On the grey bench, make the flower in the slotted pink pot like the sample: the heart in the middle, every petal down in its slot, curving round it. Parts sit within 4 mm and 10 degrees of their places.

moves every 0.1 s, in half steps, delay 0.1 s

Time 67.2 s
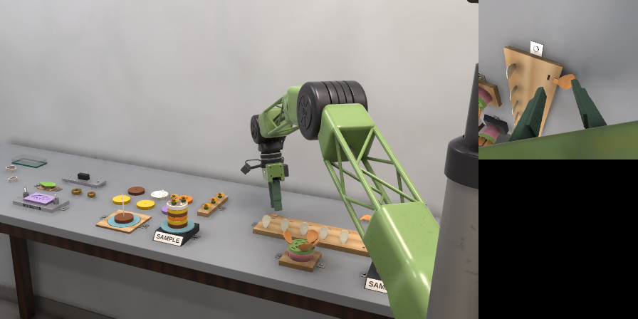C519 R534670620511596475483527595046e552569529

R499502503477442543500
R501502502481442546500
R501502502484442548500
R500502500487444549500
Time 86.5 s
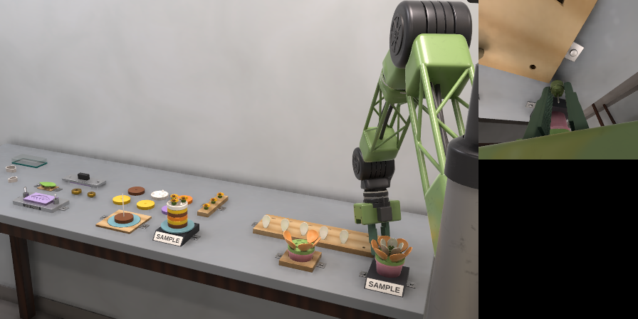C519 R597675560510594467595500530022e590527506

R472446498506484499500
R448442499507470501500
R422444497506454499500
R404452497504442498500
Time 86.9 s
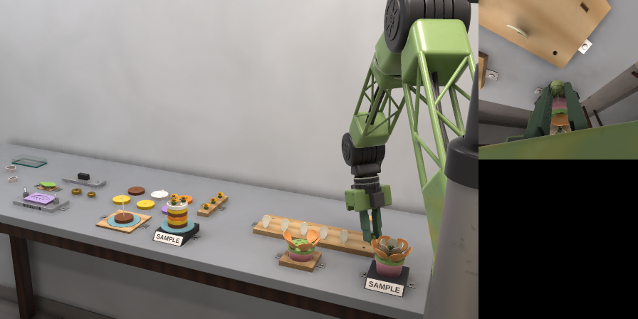C519 R589663560515596474589498546022e585519498

R391466497502436499500
R388478496499434498500
R391490497498436496500
R402500496498442496500
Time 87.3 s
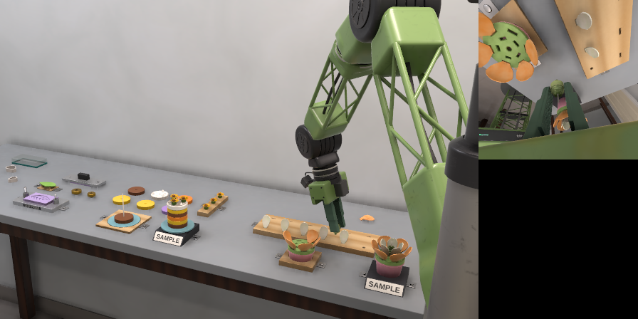C519 R565657559527595485557497582022e568514490

R420514498496452497500
R436522499495464498500
R459528498495476498500
R479526497495488498500
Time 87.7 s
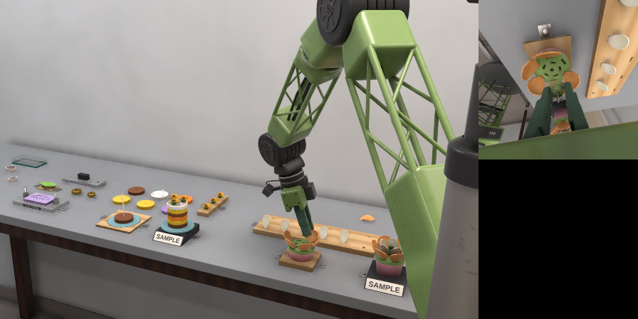C519 R549660558532594492527499596022e554515488

R491518500497496499500
hold
hold
hold
